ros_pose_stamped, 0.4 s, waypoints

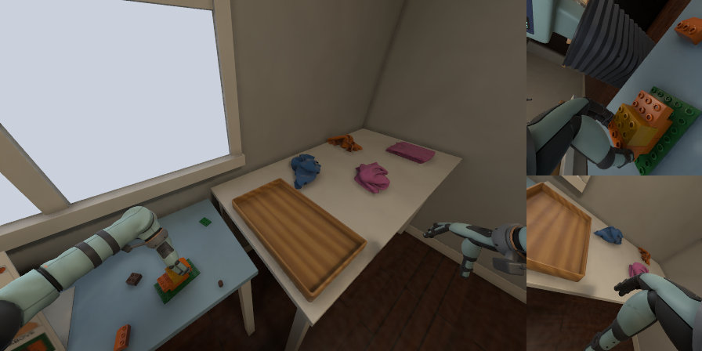R 380 -440 256, 0 0 -100, 100 0 0, 81, tips 13 -10 103, 18 89 104, 3 90 105. L 461 272 58, 19 -14 -97, 68 73 2, 41, tips 12 -12 104, 17 -66 105, 3 -66 105. Base. Head -1 28. Camera 150 -2 648, 82 -1 -58, -1 -100 0
right_pose: {position: {x: 0.3798, y: -0.4398, z: 0.2562}, orientation: {x: -0.706, y: -0.708, z: -0.001, w: 0.001}}
right_gripper: {position: 0.0806}
right_thumb: {thumb_x: 0.0126, thumb_y: -0.0103, thumb_z: 0.1033}
right_index: {index_x: 0.0178, index_y: 0.0890, index_z: 0.1043}
right_middle: {middle_x: 0.0034, middle_y: 0.0896, middle_z: 0.1053}
left_pose: {position: {x: 0.4615, y: 0.2717, z: 0.0583}, orientation: {x: 0.364, y: 0.924, z: -0.033, w: 0.115}}
left_gripper: {position: 0.0414}
left_thumb: {thumb_x: 0.0120, thumb_y: -0.0121, thumb_z: 0.1041}
left_index: {index_x: 0.0166, index_y: -0.0659, index_z: 0.1050}
left_middle: {middle_x: 0.0031, middle_y: -0.0663, middle_z: 0.1049}
base: {forward: 0.0000, left: 0.0000, turn_left: 0.000}
head: {pan: -0.014, tilt: 0.491}

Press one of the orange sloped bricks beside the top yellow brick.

right_pose: {position: {x: 0.3790, y: -0.4396, z: 0.2569}, orientation: {x: -0.706, y: -0.708, z: -0.001, w: 0.001}}
left_pose: {position: {x: 0.4612, y: 0.2718, z: 0.0576}, orientation: {x: 0.364, y: 0.924, z: -0.031, w: 0.115}}
left_gripper: {position: 0.0287}
left_thumb: {thumb_x: 0.0122, thumb_y: -0.0108, thumb_z: 0.1042}
left_index: {index_x: 0.0166, index_y: -0.0668, index_z: 0.1050}
left_middle: {middle_x: 0.0030, middle_y: -0.0672, middle_z: 0.1049}
